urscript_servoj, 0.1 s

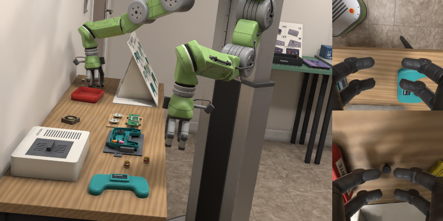R joints 69 -3 56 19 143 100 -147, 194 -562 818, -16 14 -98, -66 -75 0, 16, tips 18 -16 130, 18 16 131, -18 16 131, -18 -16 130. L joints 20 -11 28 87 138 128 -10, 428 305 904, 5 -4 -100, 58 81 0, 38, tips 18 27 131, 18 -27 130, -18 -27 130, -18 27 130. Torso joints 845. Base. Camera 1200 1224 1380, -59 -75 -30, -80 59 11
servoj([1.2039, -0.0540, 0.9807, 0.3351, 2.5042, 1.7457, -2.5646]) # right
rq_move(222) # right
set_thumb([0.018, -0.016, 0.130]) # right
set_index([0.018, 0.016, 0.131]) # right
set_middle([-0.018, 0.016, 0.131]) # right
set_ring([-0.018, -0.016, 0.130]) # right
servoj([0.3412, -0.1998, 0.4912, 1.5270, 2.4035, 2.2323, -0.1737]) # left
rq_move(179) # left
set_thumb([0.018, 0.027, 0.131]) # left
set_index([0.018, -0.027, 0.130]) # left
set_middle([-0.018, -0.027, 0.130]) # left
set_ring([-0.018, 0.027, 0.130]) # left
set_torso([0.845])
set_base([0.000, 0.000, 0.0000])

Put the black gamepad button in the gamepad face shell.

servoj([1.2024, -0.0408, 0.9593, 0.3336, 2.5115, 1.7298, -2.5553]) # right
set_index([0.018, 0.015, 0.131]) # right
set_ring([-0.018, -0.017, 0.130]) # right
